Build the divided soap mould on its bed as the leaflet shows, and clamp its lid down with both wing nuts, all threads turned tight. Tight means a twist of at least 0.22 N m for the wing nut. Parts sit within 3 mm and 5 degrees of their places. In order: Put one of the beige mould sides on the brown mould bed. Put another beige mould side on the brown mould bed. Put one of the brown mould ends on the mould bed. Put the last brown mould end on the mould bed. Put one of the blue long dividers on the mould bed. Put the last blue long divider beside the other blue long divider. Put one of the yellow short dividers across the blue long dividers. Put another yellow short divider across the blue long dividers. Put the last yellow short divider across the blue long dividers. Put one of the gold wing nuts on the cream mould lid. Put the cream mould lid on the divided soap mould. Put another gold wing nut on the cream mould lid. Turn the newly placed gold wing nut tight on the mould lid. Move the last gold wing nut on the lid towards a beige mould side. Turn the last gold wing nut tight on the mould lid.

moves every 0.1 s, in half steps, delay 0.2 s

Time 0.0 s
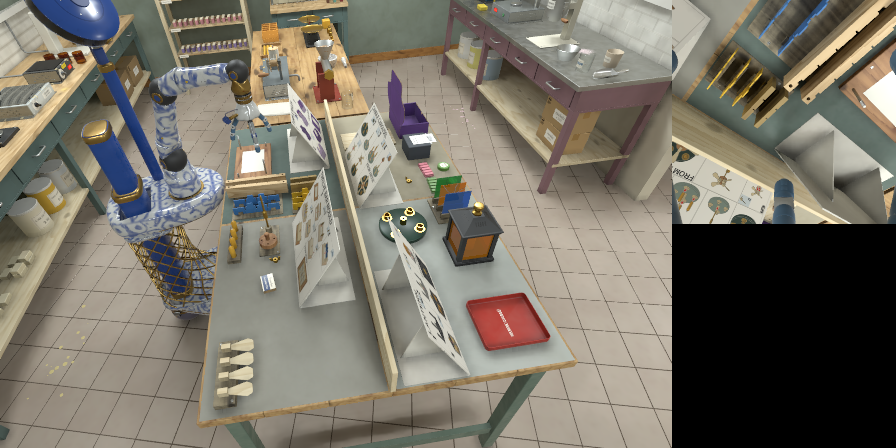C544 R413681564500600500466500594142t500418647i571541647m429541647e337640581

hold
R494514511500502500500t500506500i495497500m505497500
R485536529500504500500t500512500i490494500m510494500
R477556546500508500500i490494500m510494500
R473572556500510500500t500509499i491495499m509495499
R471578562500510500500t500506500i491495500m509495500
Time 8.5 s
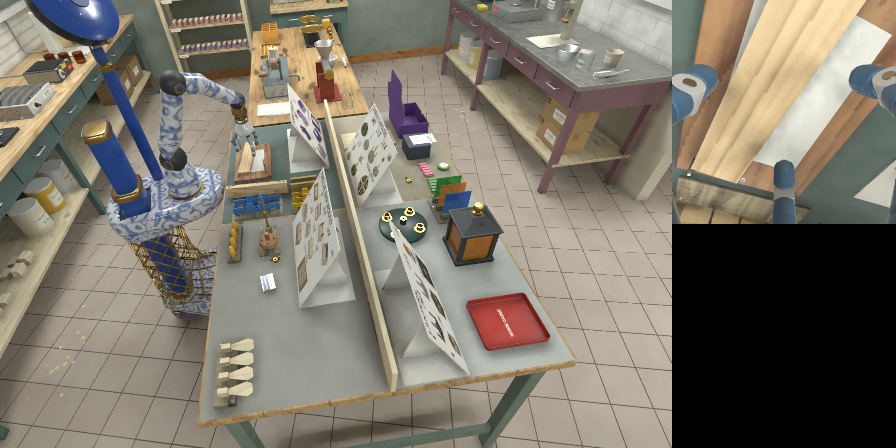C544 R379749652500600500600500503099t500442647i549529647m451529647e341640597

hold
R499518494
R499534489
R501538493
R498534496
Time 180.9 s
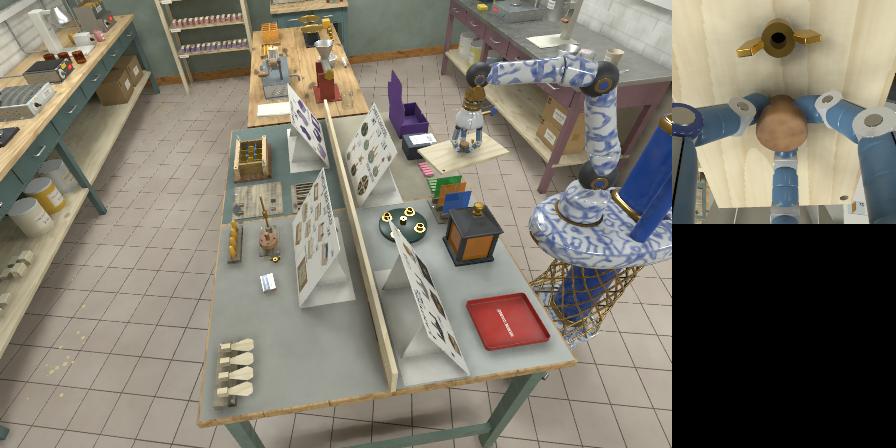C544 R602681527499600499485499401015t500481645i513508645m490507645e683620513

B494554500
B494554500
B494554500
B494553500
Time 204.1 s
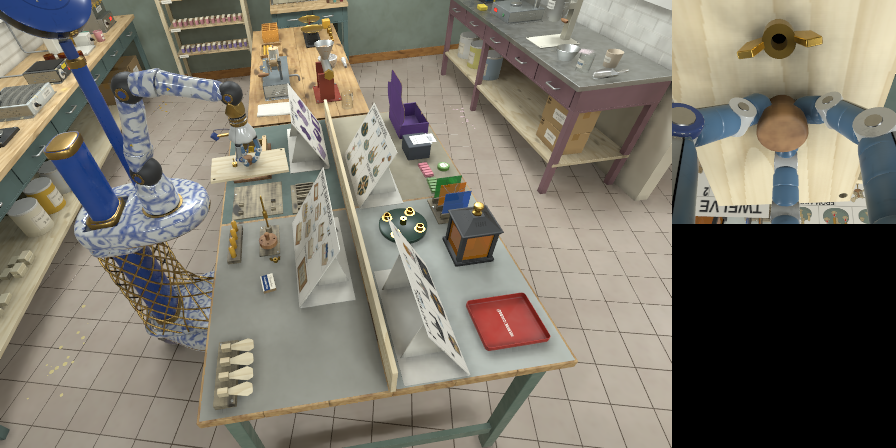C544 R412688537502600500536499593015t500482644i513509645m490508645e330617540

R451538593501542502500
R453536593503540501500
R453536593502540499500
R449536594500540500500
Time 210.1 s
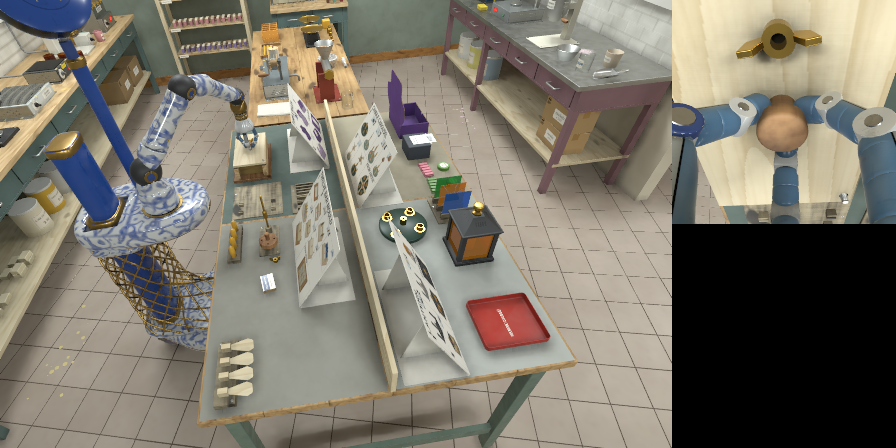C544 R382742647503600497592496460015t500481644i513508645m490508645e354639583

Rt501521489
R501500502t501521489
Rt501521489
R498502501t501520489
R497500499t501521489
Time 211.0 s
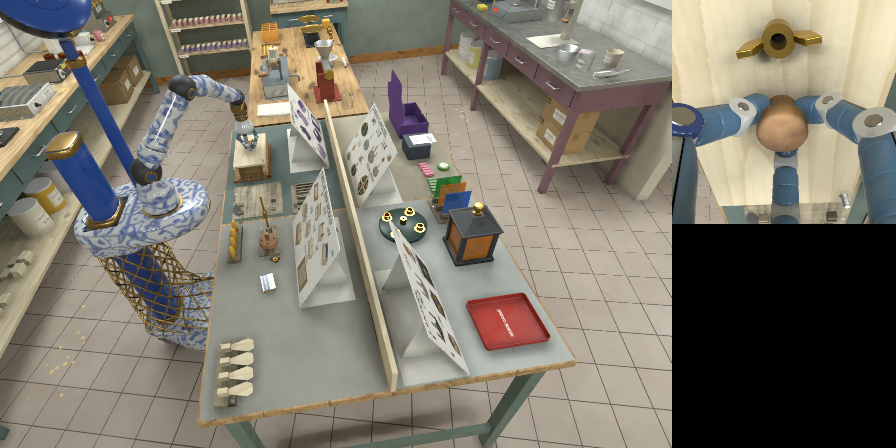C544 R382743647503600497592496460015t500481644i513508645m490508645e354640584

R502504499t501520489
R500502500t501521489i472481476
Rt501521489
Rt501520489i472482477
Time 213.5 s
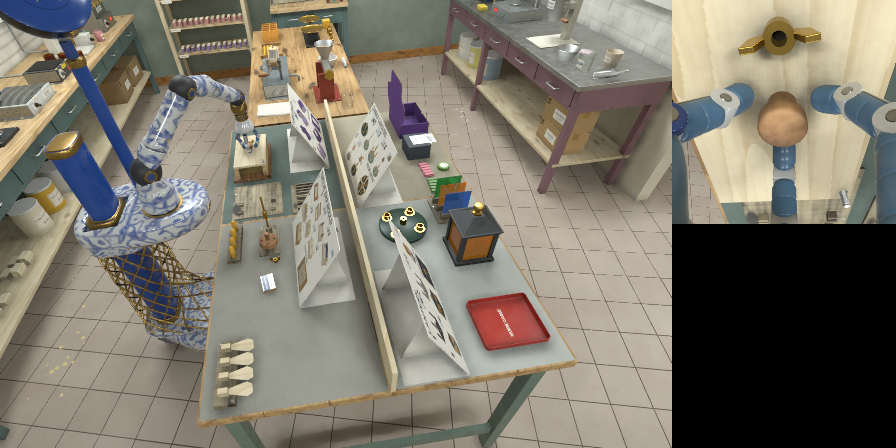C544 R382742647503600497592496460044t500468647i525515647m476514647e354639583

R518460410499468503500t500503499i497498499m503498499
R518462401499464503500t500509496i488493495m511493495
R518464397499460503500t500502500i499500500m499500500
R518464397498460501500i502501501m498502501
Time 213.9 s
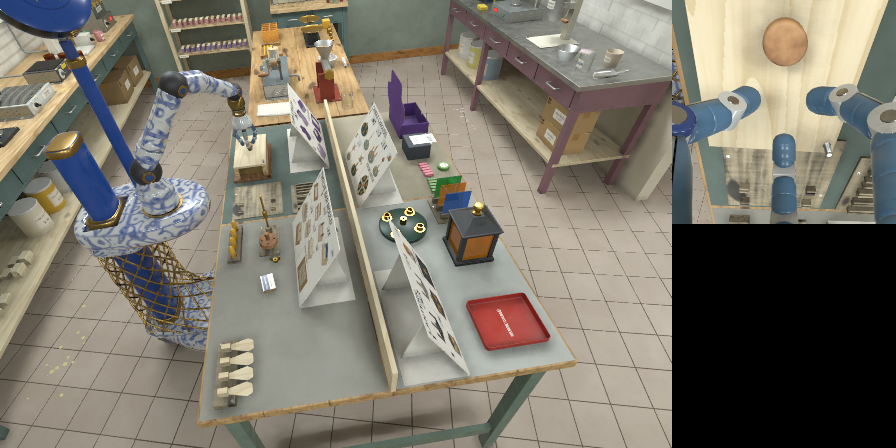C544 R385731634503600498597497475035t500473647i522513646m479512647e351631571

R518464397496462502500
R518466397497462503500
R518466397497462503500
R520466396498460501500m499500500
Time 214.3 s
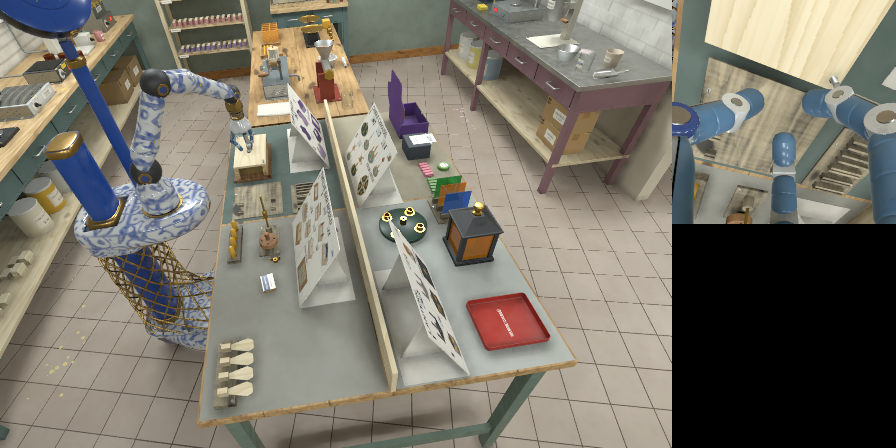C544 R388723612503600499600497504032t500476647i521512646m480512646e343623556

R518466397498460501500
R518466397496462502500
R520464396496462502500
R520464396497460503500
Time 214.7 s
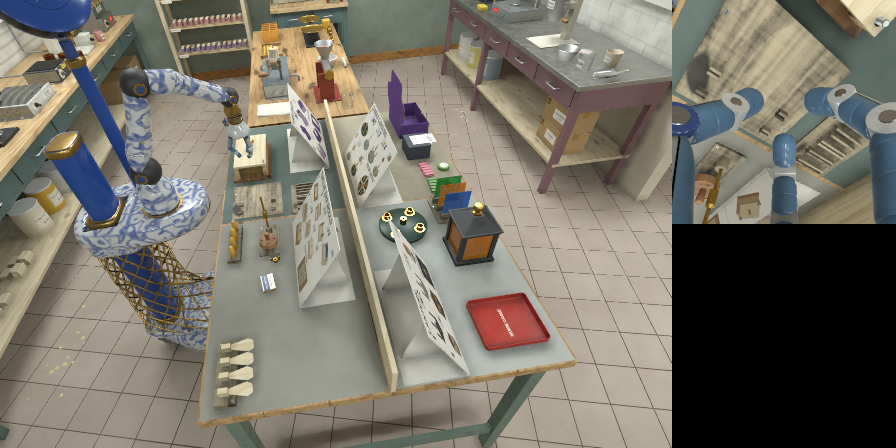C544 R392716590502600499594498533034t500475647i522512646m479513646e333618547

R518466397499460503500
R518466397498462501500
R517466395498462501500
R520466396498462501500
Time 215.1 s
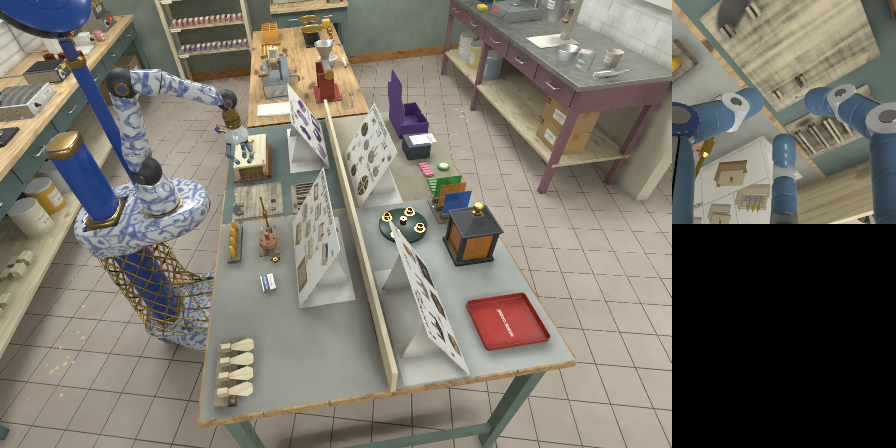C544 R396708568501600500581499559034t500475647i522512646m478513646e324616544

R522468395498462501500
R522474395496460502500
R526488395496460502500
R533504396498460501500
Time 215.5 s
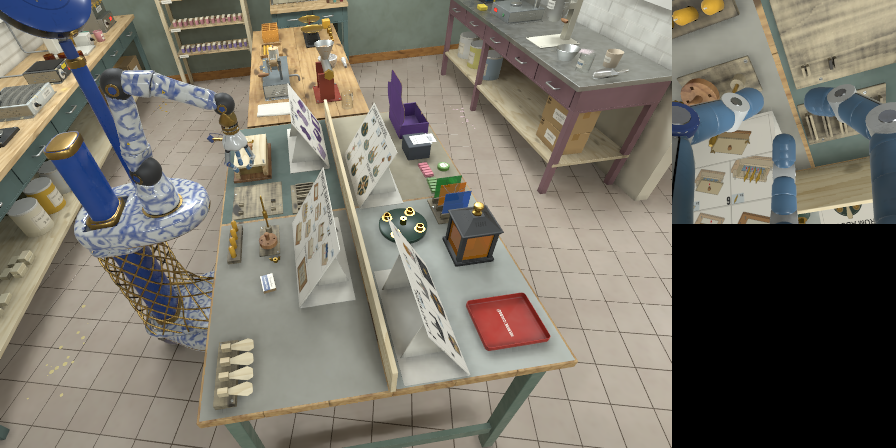C544 R400701546501600500561499579034t500475647i522512646m478513646e322615542

R538524401498462501500
R541538408498464501500
R545550415500464500500
R546558419499466498500e558530444
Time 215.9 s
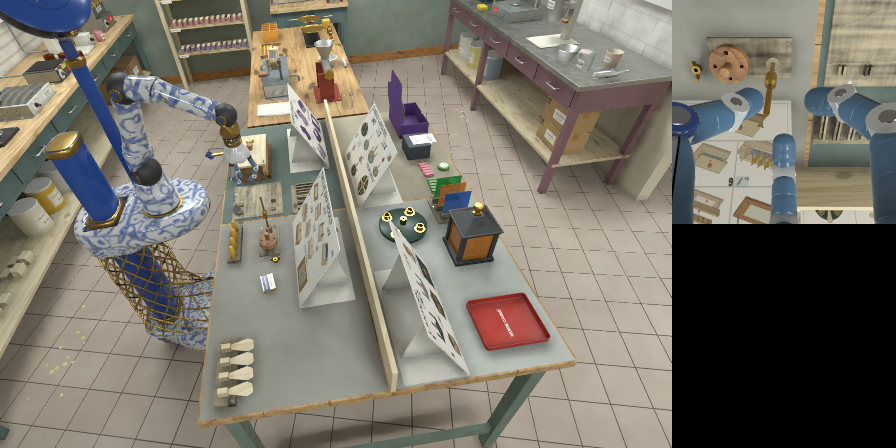C544 R407702524500600500535500594034t500475647i522512646m478513646e330617536

R546560419499466498500e557534443
R546560419499466498500e558538444
R548560423497468499500e556544445
R546562423497468499500
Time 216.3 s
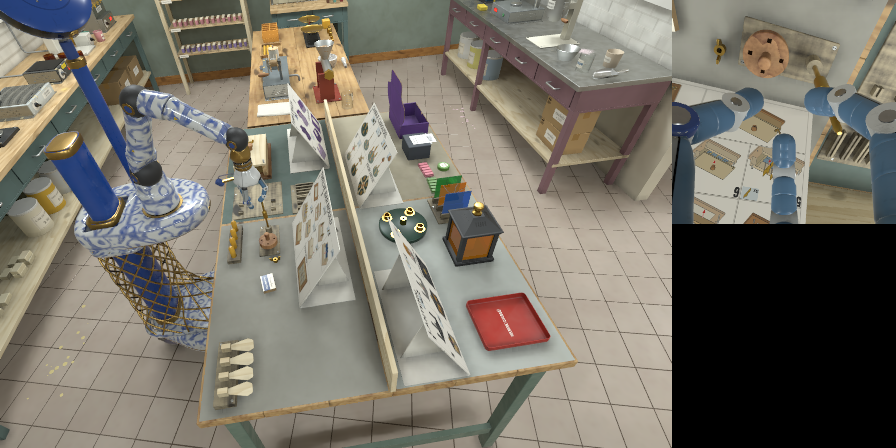C544 R417713506500600501509499600034t500475647i522512646m478513646e343623524

R539570436499474498500
R529580453499480498500
R518584472499486498500
R511584486499492498500
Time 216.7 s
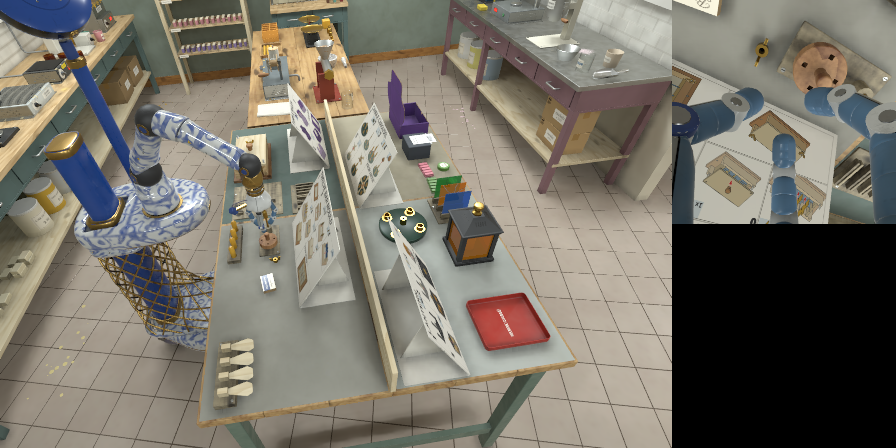C544 R426727490499600500486499599034t500475647i522512646m478513646e355634512

R506580493
R505576496499498498500
R502566499
R500556500
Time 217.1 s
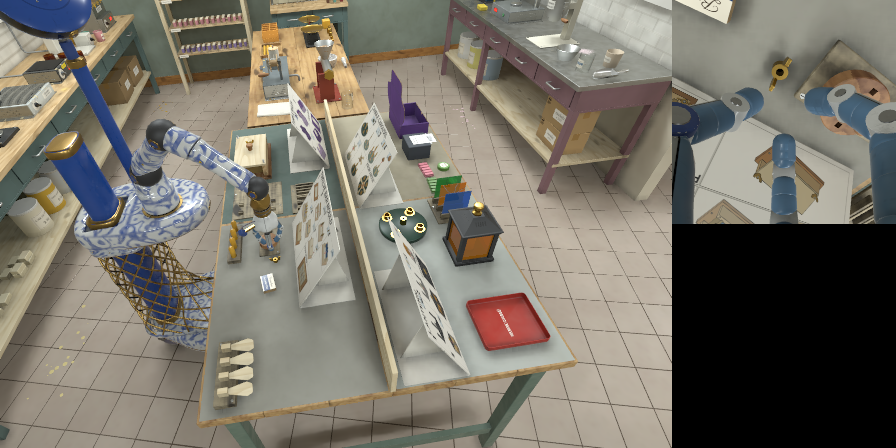C544 R429744486499600500479499598034t500475647i522512646m478513646e362643506

R498532501
R501510502
R501500502
hold
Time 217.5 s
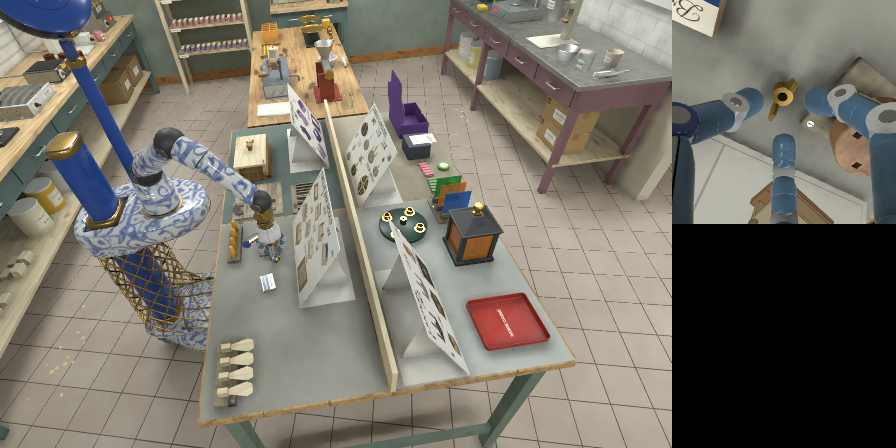C544 R429756485499600500478500598034t500475647i522512646m478513646e365648504

R500502500
R503516501499504498500
R505532502500508500500t500503500i498499500m502499500
R503538501t500506500i496498500m504498500
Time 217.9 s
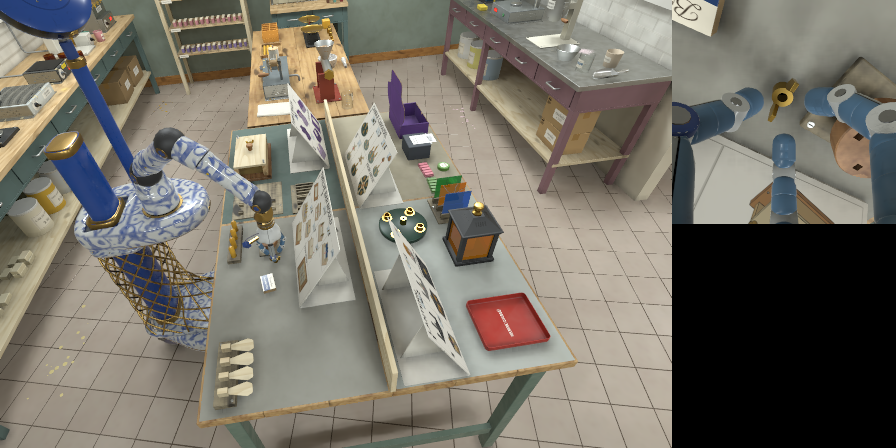C544 R429757485500600500479500598034t500475647i522512646m478513646e366648504

R500534500
R500518500499500498500t500506500i496498500m504498500
Rt500506500i496498500m504497500
Rt500505500i496498500m504497500
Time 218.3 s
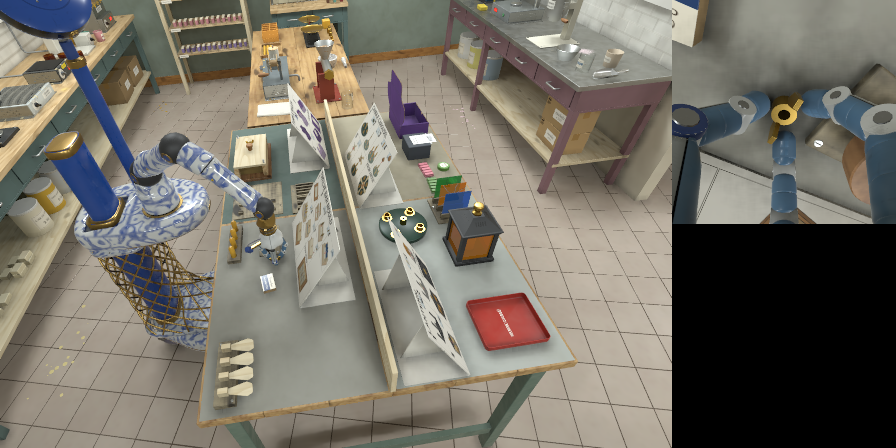C544 R430764485500600500482500598025t500481647i518511646m482511646e368652503

Rt500506500i496498500m504497500
Rt500500499i496497500m502499500
Rt500500499i495497500m499500500
R498502501t500502499i499498499m501499499
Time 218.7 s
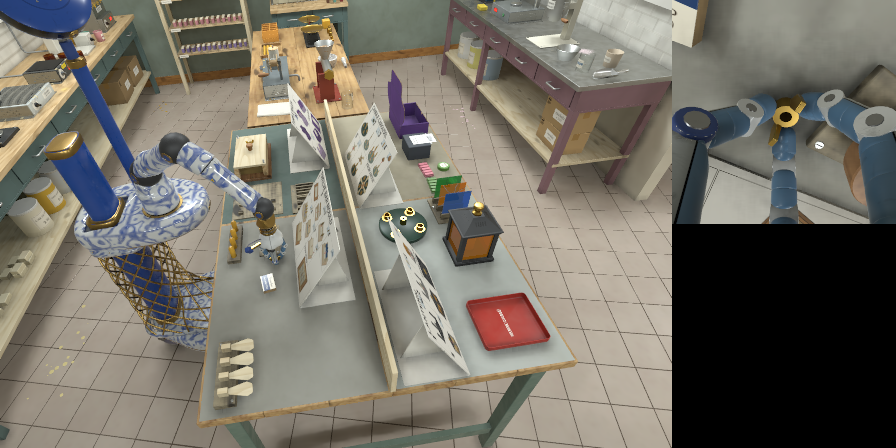C544 R430764485500600500482500598017t500485648i515510647m485509647e369652503

Rt500512495i490494494m511494494
Rt500520491i482489488m521488488
Rt500524487i475484482m525485483
Ri476483482m522486484
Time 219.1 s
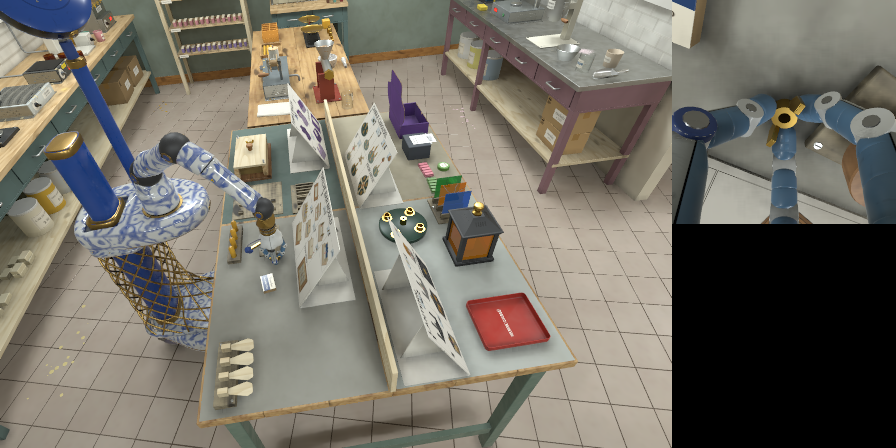C544 R430764485500600500482500598013t500486647i513509646m488507645e368652503

Rt500519489i479484485m518488488
R500494500t500515492i484486489m513491492
R500468500
R501436502t500516492
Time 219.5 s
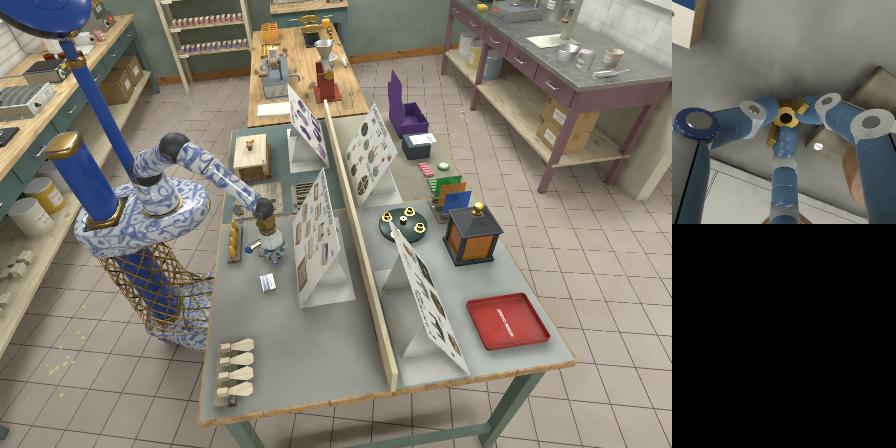C544 R430764486500600500482500598011t500487646i512509646m490507645e369652503

R503408507m514490491
R507396515t500517491i483485488m515490491
R516402534500498500500t500519489i480483485m517488488
R523414555t500521487i478482483m520487486
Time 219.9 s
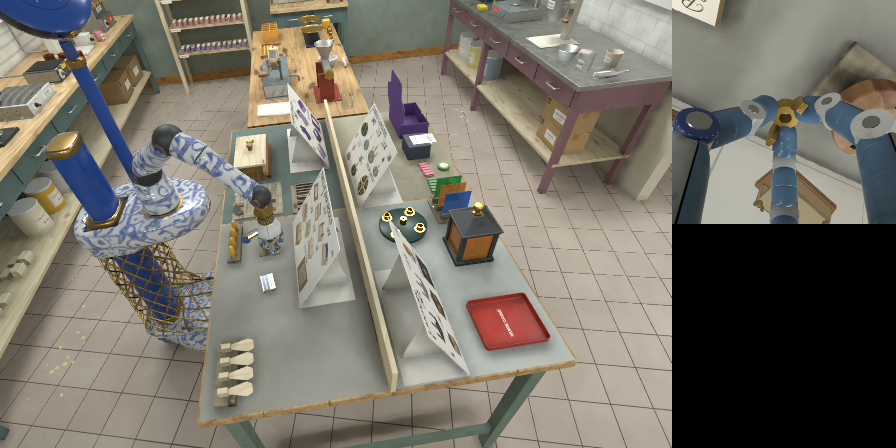C544 R430749487501600500482500598011t500487647i512509646m489507645e364646506

R532434578501498502500t500522487i477481482m520487485
R538454592501496502500
R541464598
R539466599500496500500
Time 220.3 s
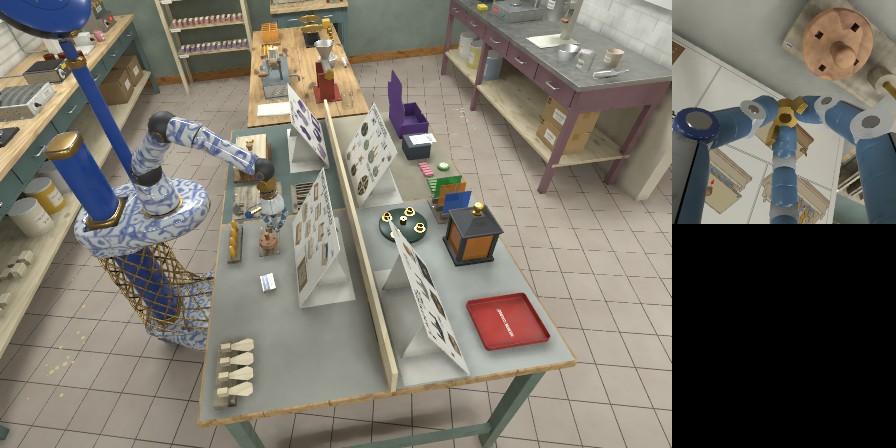C544 R436733500500600500480500598011t500487647i512509646m490506645e362639513

R536466600500496500500
R528470604500496500500
R510480608502496499500
R493488609502496499500i478480482m519487486
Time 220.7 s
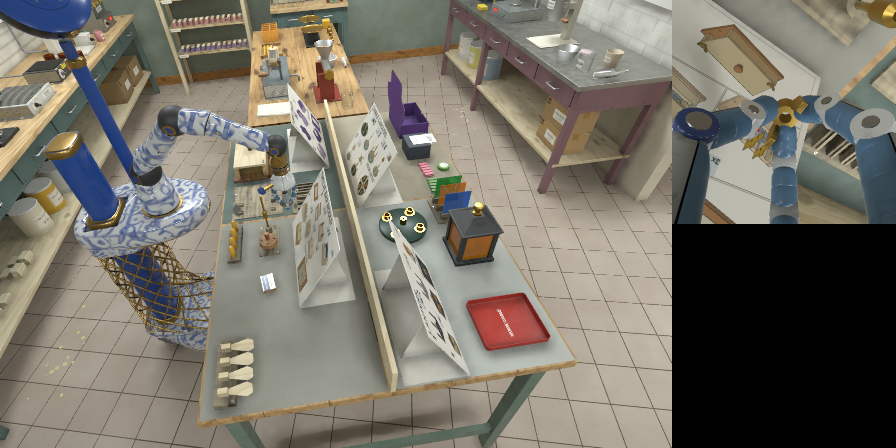C544 R444725522500600499477501597011t500487647i512509646m490506645e366638522

R474496605500494500500
R460504604
R452508602503496501500
R451510598503496501500
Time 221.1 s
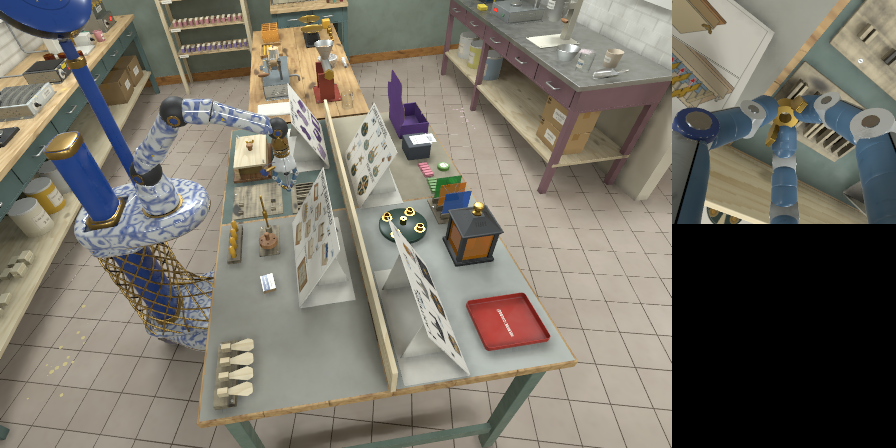C544 R441723545501600499474501596011t500487647i513508646m490506645e365636532

R448510597501496502500
R447510600500494500500
R450510601
R449512599501496502500t501522487i478479482m518487487
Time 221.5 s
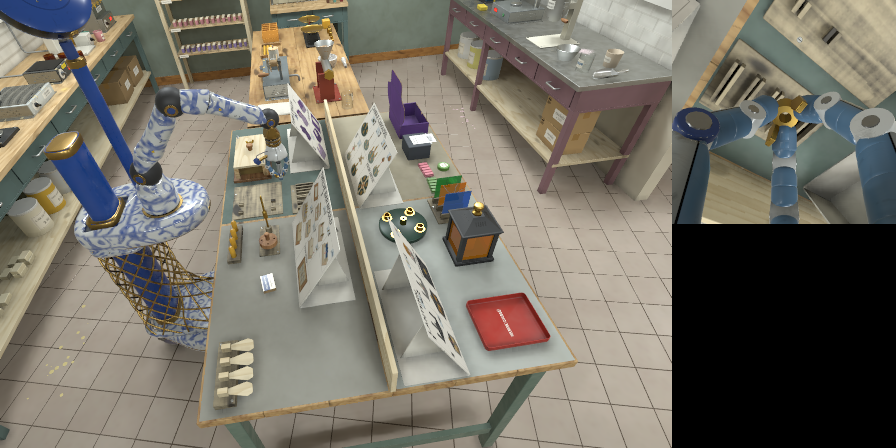C544 R430726567500600499471501596011t500487647i513508646m490506645e361631540

R449512599501496502500
R449510599502494499500
R447510600
R447512600501496502500
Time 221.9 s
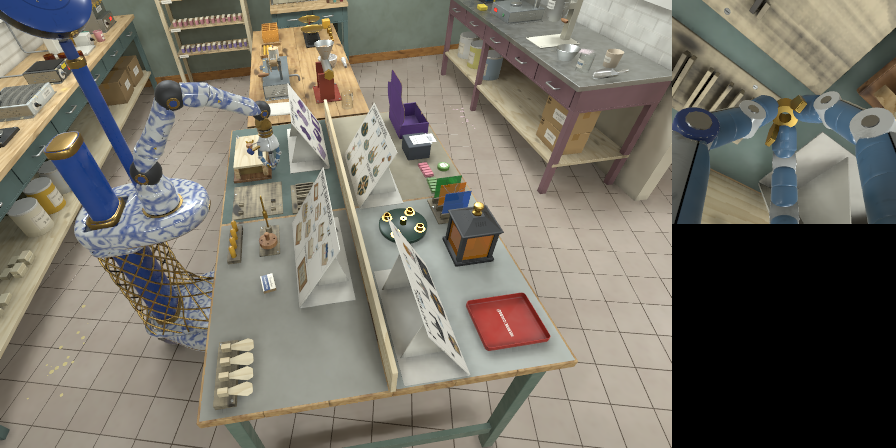C544 R419728588500600499468501595011t500487647i513508646m490506645e358630548

R448512597501496502500
R451512593502496499500i478479481m517487488
R460518576502496499500
R472524555
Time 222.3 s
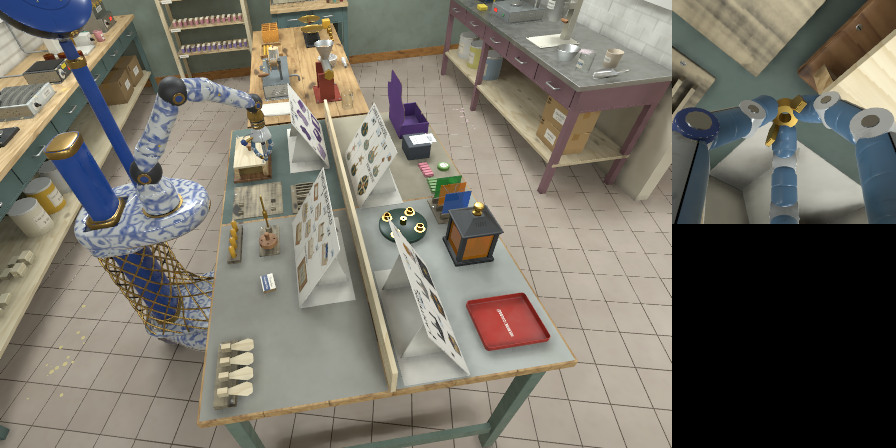C544 R407731609501600499465501594011t500487647i513508646m490506645e357630557

R487516528501498502500
R495504509
hold
Rt501523486m516487489
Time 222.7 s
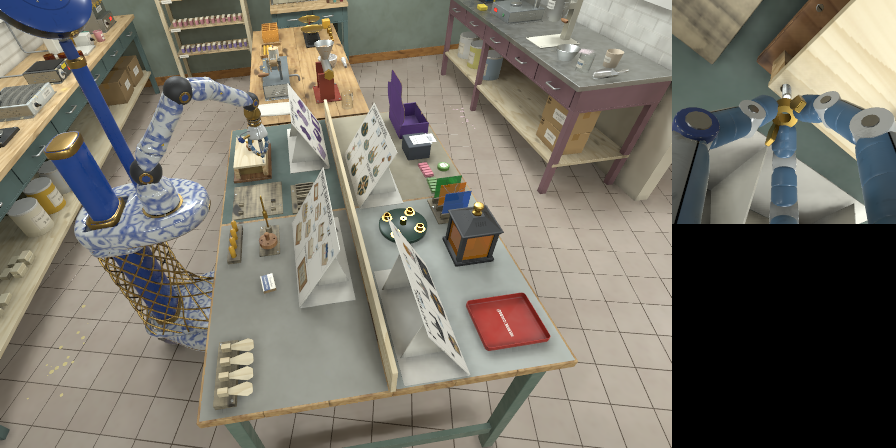C544 R402735619500600499463501593011t500487647i513508646m490506645e358633564

R500502500
R498516501
R499530503
R501526502
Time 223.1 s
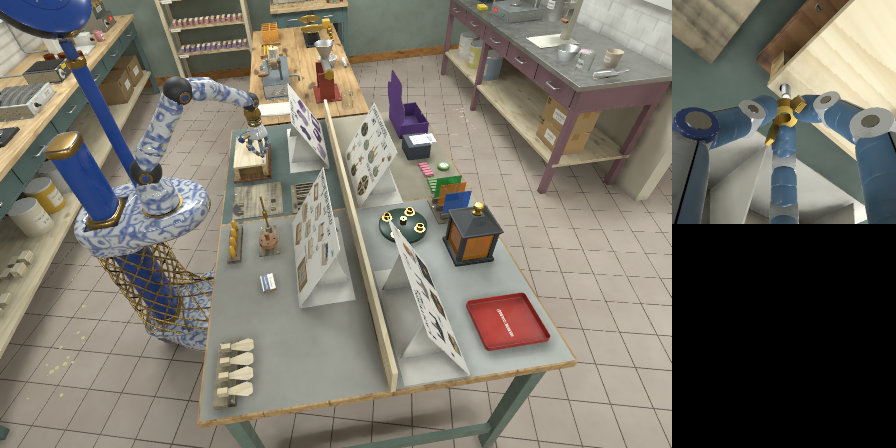C544 R402735619500600500463500593011t500487647i513508646m490506645e358633564

R502514499
R499506498
R500506500t501523486m515488489
R500504500
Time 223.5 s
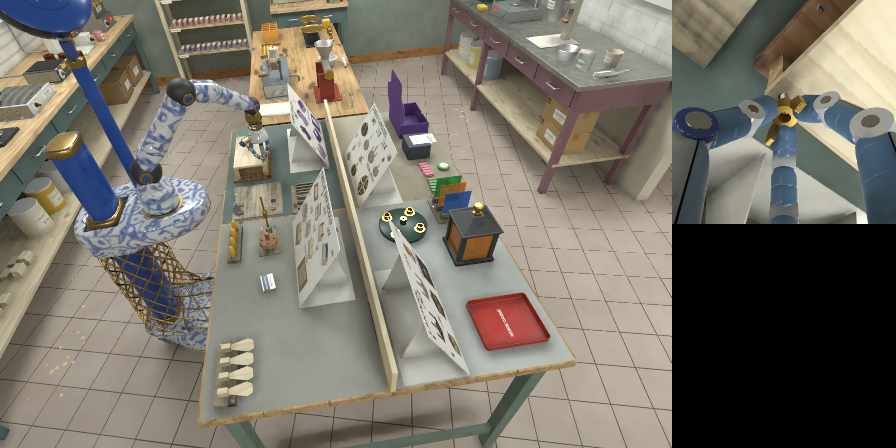C544 R402740620500600500463500593011t500487647i513508646m490506645e360635565

hold
hold
hold
hold
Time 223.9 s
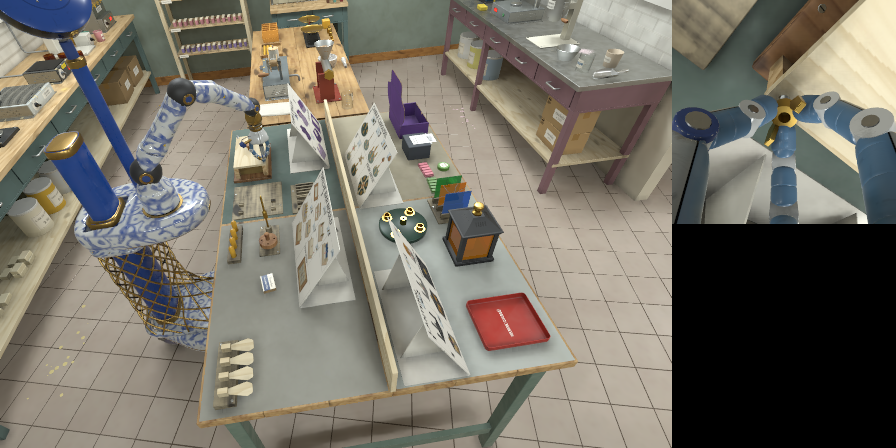C544 R402741620500600500463500593011t500486647i513508646m490506645e361635565

R500504500t501523486i479478481m514488490
R500510500
R500512500t501523486
R499510498t501524486
R499506498t501524486
Rt501524486
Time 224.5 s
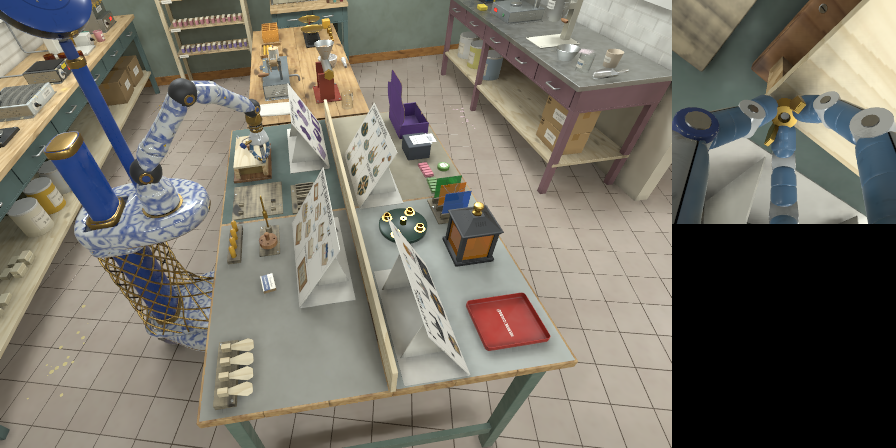C544 R403742620500600500463500593011t500486647i513508646m490506645e361636566

Rt501523486
Rt501523486
R499500498501508502500t501523486
R499500498501544502500t501523486
R499500498500584500500t501523486m513487491
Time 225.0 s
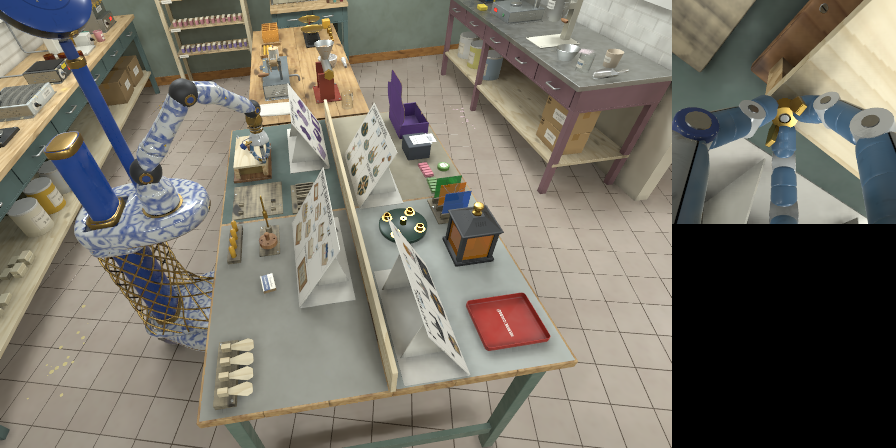C544 R403743620500600500463500593011t500487647i512508646m489506645e361636566

R499500498500604500500t501523486
R499500498500608500500t501523486
R499500498500608500500t501523486i480478482
R497500499500606500500t501523486
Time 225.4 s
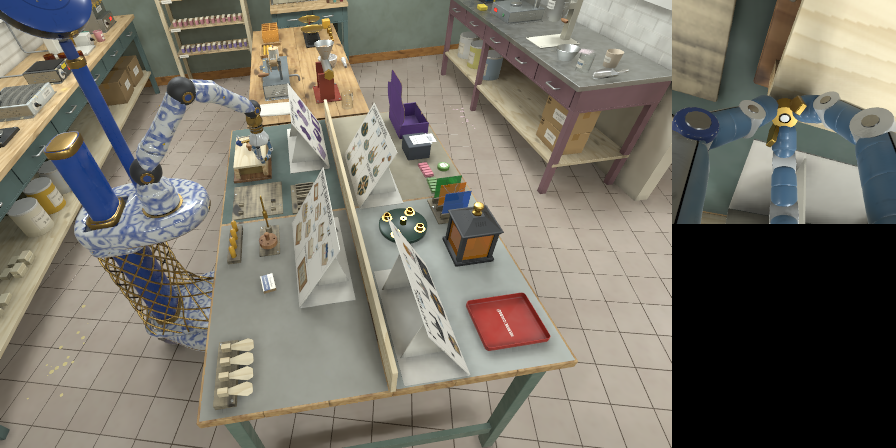C544 R403743620500600500514500599011t500487647i512508646m489506645e359635569

R500500500500606500500t501523486
R500502500500608500500t501523486
R500502500500606500500t501524486
R500500500500606500500t501524486m512487491
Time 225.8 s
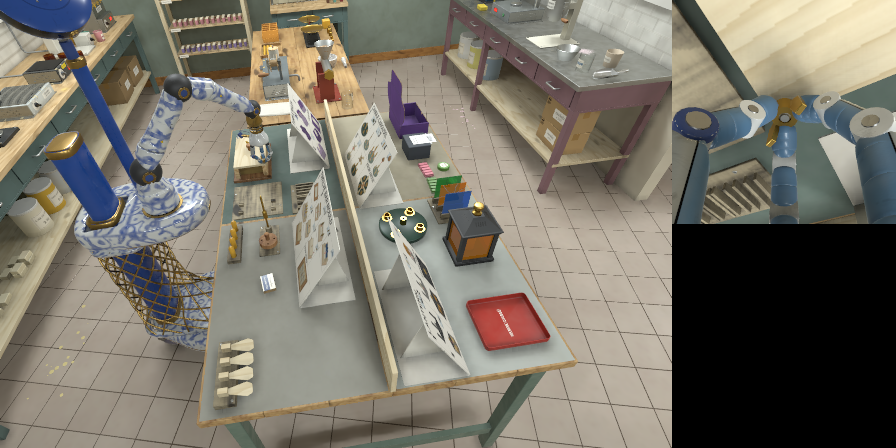C544 R403743620500600500587500549011t500486647i513507646m490506645e354634574

R500500500499608498500t502524486
R500502500499600498500t502524486
R500500500502562499500t502524485
Rt502524485
